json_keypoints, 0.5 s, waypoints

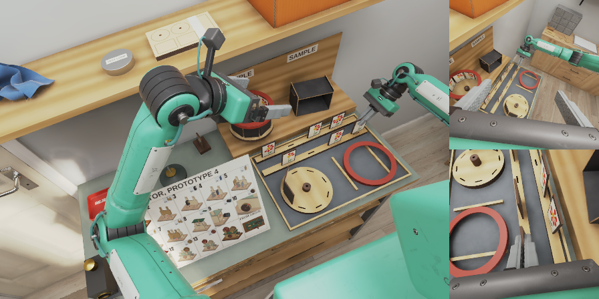R 595 -424 95, -2 62 -79, 100 3 0, 3. L 472 23 554, 20 -80 -56, -95 -30 9, 110. Base. Camera 112 181 958, 56 -10 -82, -35 -93 -13
{"right": {"points": [597.0, -497.5, 189.9, 583.2, -424.0, 95.3, 606.3, -423.3, 95.3]}, "left": {"points": [447.1, 119.4, 621.2, 410.0, 3.0, 560.2, 533.3, 42.5, 548.4]}, "base": [0.0, 0.0, 0.000]}

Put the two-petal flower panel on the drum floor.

{"right": {"points": [561.8, -433.1, 207.2, 549.3, -359.6, 112.6, 569.4, -358.9, 112.7]}, "left": {"points": [445.8, 119.1, 621.6, 408.7, 2.7, 560.7, 532.0, 42.2, 548.9]}, "base": [0.0, -0.1, 0.000]}
